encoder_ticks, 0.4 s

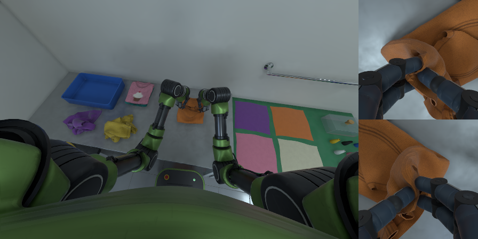R joints -12 8 118 14 -85 164, 535 -94 128, 5 4 -100, -85 -52 -7, 0, tips 0 -12 145, 12 5 147, -12 4 146. L joints -20 13 111 15 -84 162, 546 20 129, 4 -4 -100, 74 -66 6, 0, tips 0 8 145, 12 -5 147, -12 -4 146. Torso joints 598. Base. Head 5 62. Camera 98 5 784, 46 4 -88, 9 -100 0
1911,2143,3393,2204,1085,3920,0,0,-12,145,12,5,147,-12,4,146,1824,2201,3316,2222,1094,3891,0,0,8,145,12,-5,147,-12,-4,146,598,0,0,2048,2106,2754

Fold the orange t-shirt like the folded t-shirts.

1923,2182,3281,2196,1155,3908,0,0,7,137,12,-10,140,-12,-9,140,1834,2239,3201,2215,1172,3882,0,0,-8,137,12,10,140,-12,9,140,598,0,0,2048,2106,2754
